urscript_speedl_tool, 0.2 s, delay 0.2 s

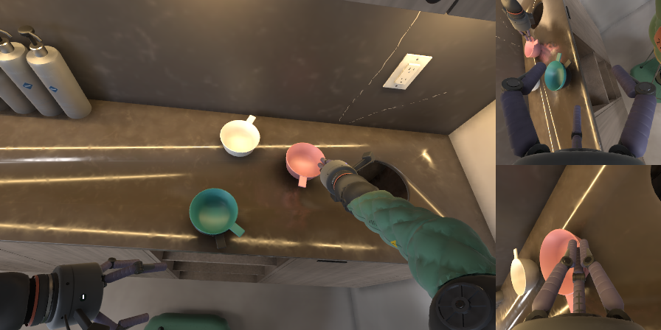R 304 651 394, 2 67 75, 95 23 -23, 7. L -119 529 50, 76 62 21, 5 26 -96, 102. Camera 706, 10 86 50, 99 -11 0

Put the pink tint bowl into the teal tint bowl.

speedl(in_tool([0.000, 0.000, 0.000, 0.00, 0.00, 0.00]), a=5) # right
rq_move(254) # right
speedl(in_tool([0.000, 0.000, 0.000, 0.00, 0.00, 0.00]), a=5) # left
rq_move(0) # left
